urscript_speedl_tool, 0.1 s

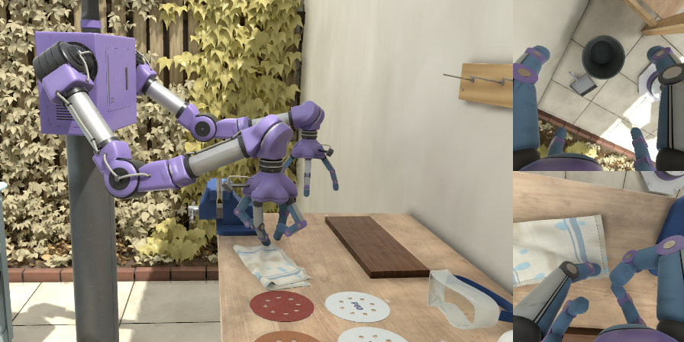R 44 449 1211, 0 100 0, 53 0 85, 35, tips 0 -7 177, 34 0 133, 0 47 178, -34 0 132. L 206 461 1845, 0 100 0, -10 0 -99, 195, tips 0 110 179, 110 0 179, 0 -110 179, -110 0 179. Camera 1354, 1 22 98, 100 -3 0

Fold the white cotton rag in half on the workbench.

speedl(in_tool([-0.003, 0.005, -0.076, 0.00, 0.00, 0.09]), a=5) # right
rq_move(211) # right
set_thumb([0.000, 0.000, 0.000]) # right
set_index([0.000, 0.000, 0.000]) # right
set_middle([0.000, 0.000, 0.000]) # right
set_ring([0.000, 0.000, 0.000]) # right
speedl(in_tool([0.000, 0.000, 0.000, 0.00, 0.00, 0.00]), a=5) # left
rq_move(0) # left
set_thumb([0.000, 0.000, 0.000]) # left
set_index([0.000, 0.000, 0.000]) # left
set_middle([0.000, 0.000, 0.000]) # left
set_ring([0.000, 0.000, 0.000]) # left
